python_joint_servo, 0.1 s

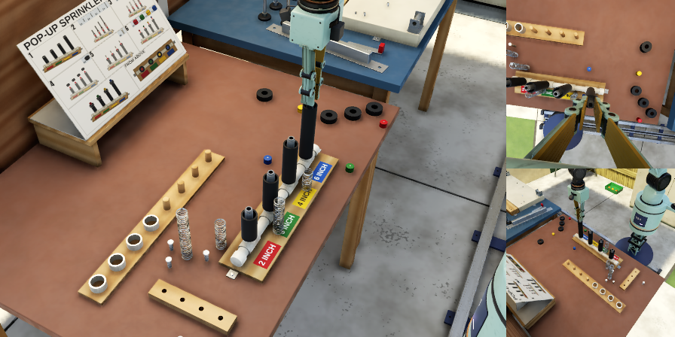R joints 22 30 112 0 38 -22, 669 -255 260, 0 0 -100, 0 -100 0, 18. Torso joints 165. Camera 252 834 1109, 34 -64 -69, -88 -47 0
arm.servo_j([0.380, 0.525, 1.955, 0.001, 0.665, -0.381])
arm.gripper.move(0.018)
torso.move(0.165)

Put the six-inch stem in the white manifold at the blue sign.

arm.servo_j([0.380, 0.531, 1.966, 0.001, 0.642, -0.382])
arm.gripper.move(0.016)
